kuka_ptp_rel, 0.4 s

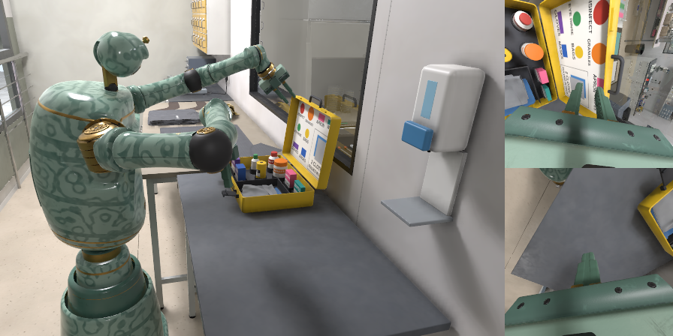R joints 113 46 -93 130 -126 115 -100, 407 -182 203, 16 -10 -98, 57 82 1, 0. L joints 112 25 -75 68 93 -95 -34, 721 174 380, 68 -3 -73, 70 -25 67, 25. Torso joints 276. Base. Camera 206 -1160 663, 25 89 -38, 97 -26 3

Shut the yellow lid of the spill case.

L: PTP_REL {A1 -1.52, A2 -2.47, A3 0.24, A4 -3.58, A5 -14.59, A6 11.42, A7 6.15}
